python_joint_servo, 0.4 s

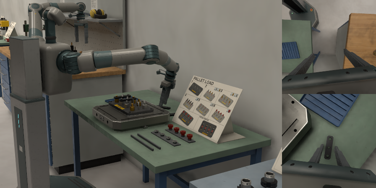R joints 101 41 -123 74 -57 66 -89, 683 -316 33, -9 24 -97, 94 35 0, 48. L joints -22 132 29 88 128 -92 18, 541 468 394, 0 0 -100, 0 100 0, 128. Torso joints 622. Base. Camera -980 -2135 703, 61 75 -24, 78 -63 0
right.servo_j([1.763, 0.710, -2.154, 1.295, -1.003, 1.160, -1.555])
right.gripper.move(0.048)
left.servo_j([-0.381, 2.305, 0.510, 1.543, 2.242, -1.597, 0.312])
left.gripper.move(0.128)
torso.move(0.622)
base.move(0.000, 0.000, 0.000)

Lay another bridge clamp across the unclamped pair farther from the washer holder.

right.servo_j([1.742, 0.703, -2.168, 1.287, -1.000, 1.131, -1.566])
left.servo_j([-0.381, 2.305, 0.510, 1.544, 2.242, -1.596, 0.313])
